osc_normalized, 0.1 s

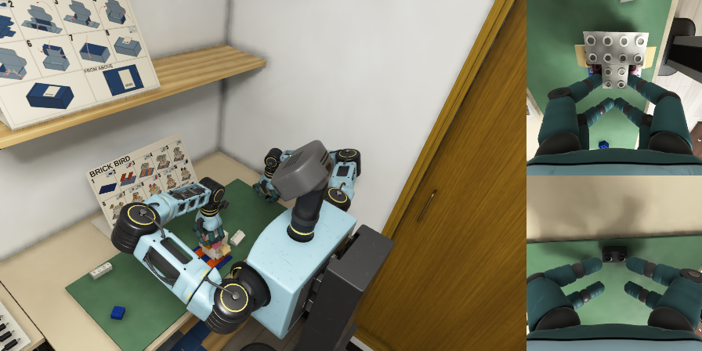R 428 -440 26, 0 0 -100, -100 2 0, 25, tips 19 -21 109, 19 21 109, -19 21 109, -19 -21 109. L 384 -23 117, 1 -1 -100, -100 -2 -1, 30, tips 18 23 130, 19 -22 131, -19 -7 128, -19 7 128. Base. Camera -180 582 1027, 43 -68 -59, -78 -61 14

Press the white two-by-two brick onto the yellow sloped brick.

[0.000, 0.000, 0.000, 0.000, 0.000, 0.000, 0.65, 0.000, -0.004, -0.006, 0.000, -0.013, -0.013, 0.000, -0.013, -0.012, 0.000, 0.013, -0.012, -0.005, -0.001, 0.035, 0.000, 0.000, 0.000, 0.25, 0.000, 0.026, 0.007, 0.000, -0.025, 0.000, 0.000, -0.076, 0.013, 0.000, 0.075, 0.013, 0.000, 0.000, 0.000]
